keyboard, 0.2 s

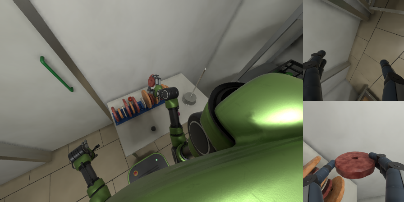R 6 553 551, -33 15 93, 39 -88 28, 84, tips 0 -51 145, 12 44 147, -12 55 146. L -486 879 138, -45 78 45, 54 63 -56, 126, tips 0 75 145, 12 -74 147, -12 -74 147. Base. Head -29 56. Camera 922, 0 83 56, 100 0 0

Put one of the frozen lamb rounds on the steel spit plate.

R> d31 r28 w5 i2 e5 j6 x15
